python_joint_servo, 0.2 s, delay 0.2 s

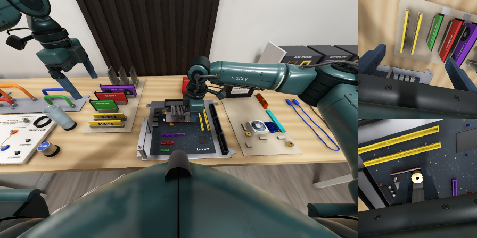R joints 88 25 -92 99 -92 88 163, 439 -60 45, 0 0 -100, -100 -2 0, 18. L joints 108 59 -92 96 101 -102 -50, 461 318 192, 0 0 -100, 100 3 0, 110. Torso joints 284. Base. Head 0 50. Camera 106 0 427, 64 0 -77, 0 -100 0
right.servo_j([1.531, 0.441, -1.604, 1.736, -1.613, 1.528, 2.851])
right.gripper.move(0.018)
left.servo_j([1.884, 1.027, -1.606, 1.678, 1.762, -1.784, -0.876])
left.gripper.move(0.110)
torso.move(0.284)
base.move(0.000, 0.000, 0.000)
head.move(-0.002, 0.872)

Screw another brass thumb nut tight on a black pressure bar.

right.servo_j([1.533, 0.440, -1.603, 1.734, -1.610, 1.530, 2.851])
right.gripper.move(0.033)
